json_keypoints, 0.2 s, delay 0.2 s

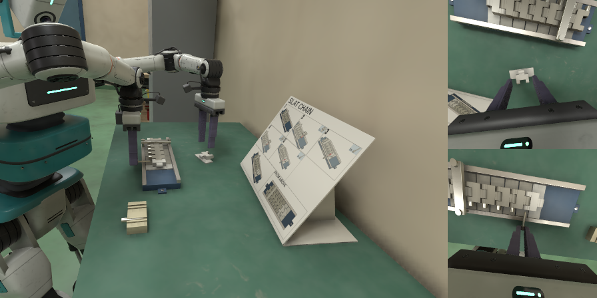R 297 91 40, 0 0 -100, 52 -86 0, 10. L 475 287 69, -1 0 -100, -76 65 0, 56. Base. Camera 743 -598 418, -20 91 -37, 96 25 9
{"right": {"points": [296.9, 90.9, 160.1, 289.2, 103.6, 40.0, 304.9, 77.6, 40.1]}, "left": {"points": [475.4, 287.0, 189.3, 445.7, 311.5, 69.4, 503.8, 262.0, 69.2]}, "base": [0.0, 0.0, 0.000]}

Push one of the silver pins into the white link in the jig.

{"right": {"points": [297.1, 90.5, 160.3, 292.1, 98.8, 40.2, 302.4, 81.7, 40.3]}, "left": {"points": [476.2, 289.0, 178.4, 447.0, 313.9, 58.5, 504.8, 264.1, 58.3]}}
